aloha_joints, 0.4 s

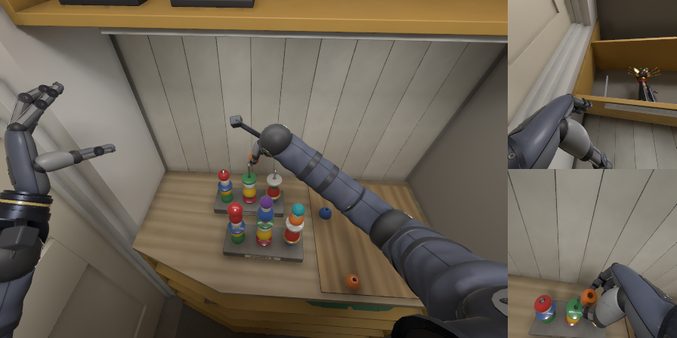R joints 39 25 -40 98 14 -84 80, 632 -152 278, 20 31 -93, 83 -56 -1, 16, tips 15 25 124, 16 65 125, 7 45 62, -10 42 56, -22 42 51. L joints 4 34 -4 132 -11 -10 89, 518 183 553, 72 -69 -3, -41 -39 -82, 96, tips 15 12 123, 21 -106 124, 4 -106 125, -13 -107 122, -28 -104 102. Torso joints 896. Camera 128 -19 787, 66 -17 -73, -25 -97 0
[0.062, 0.588, -0.077, 2.297, -0.195, -0.179, 1.546, 1.00, 0.015, 0.012, 0.123, 0.021, -0.106, 0.124, 0.004, -0.106, 0.125, -0.013, -0.107, 0.122, -0.028, -0.104, 0.102, 0.686, 0.444, -0.694, 1.718, 0.244, -1.463, 1.402, 0.16, 0.015, 0.025, 0.124, 0.016, 0.065, 0.125, 0.007, 0.045, 0.062, -0.010, 0.042, 0.056, -0.022, 0.042, 0.051, 0.896]

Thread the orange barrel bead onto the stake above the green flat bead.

[0.061, 0.589, -0.077, 2.297, -0.195, -0.178, 1.546, 1.00, 0.015, 0.012, 0.123, 0.021, -0.106, 0.124, 0.004, -0.106, 0.125, -0.013, -0.107, 0.122, -0.028, -0.104, 0.102, 0.717, 0.394, -0.712, 1.651, 0.221, -1.447, 1.404, 0.00, 0.016, 0.042, 0.120, 0.018, 0.049, 0.120, 0.007, 0.045, 0.063, -0.010, 0.042, 0.056, -0.022, 0.042, 0.051, 0.896]
